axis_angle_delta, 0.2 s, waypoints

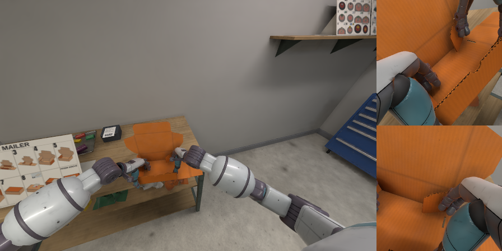R 624 -65 882, 5 35 -94, 99 -13 1, 94, tips 26 2 154, 30 116 154, 7 117 154. L 610 125 862, -3 -10 -99, -88 48 -2, 91, tips 22 -2 153, 30 -112 155, 5 -114 153. Base. Head -15 37. Camera 145 -21 1535, 77 -21 -60, -26 -97 0

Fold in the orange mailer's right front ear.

right position: -0.9 -5.1 -0.1; rotation: -0.93 0.32 0.18 1.4; gripper: 10.3; thumb: -0.2 -0.8 -0.2; index: 0.0 0.0 0.0; middle: 0.0 0.1 0.0
left position: -0.2 -0.1 -1.1; rotation: 0.26 0.96 0.06 2.9; gripper: 8.4; thumb: -0.1 -0.6 0.1; index: 0.0 0.3 0.0; middle: 0.1 0.0 0.2
base: 0.0 0.0 0.0
